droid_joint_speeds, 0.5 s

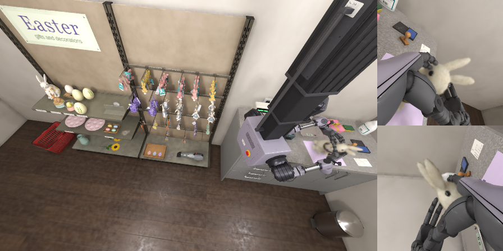R joints 33 -7 82 65 -35 62, 729 -52 197, 29 83 47, 94 -16 -30, 96, tips 14 -5 124, 30 143 97, 5 154 101, -20 146 96, -44 122 86. L joints 58 -10 63 44 -73 46, 733 -24 207, -11 -95 -29, -97 4 24, 96, tips 15 12 123, 28 -120 114, 5 -127 121, -14 -87 125, -42 -114 94. Torso joints 441. Base. Camera -616 -439 1194, 13 59 -80, 99 -15 5

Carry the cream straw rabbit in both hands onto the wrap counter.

[0.03, 0.08, 0.02, -0.03, -0.06, 0.05, 0.00, 0.000, 0.000, 0.000, 0.000, 0.000, 0.000, 0.000, 0.000, 0.000, 0.000, 0.000, 0.000, 0.000, 0.000, 0.000, 0.02, -0.04, -0.08, 0.06, 0.10, -0.01, 0.00, 0.000, 0.000, 0.000, 0.000, 0.000, 0.000, 0.000, 0.000, 0.000, -0.001, -0.019, -0.011, 0.000, 0.000, 0.000, 0.000, 0.000, 0.000, 0.000]
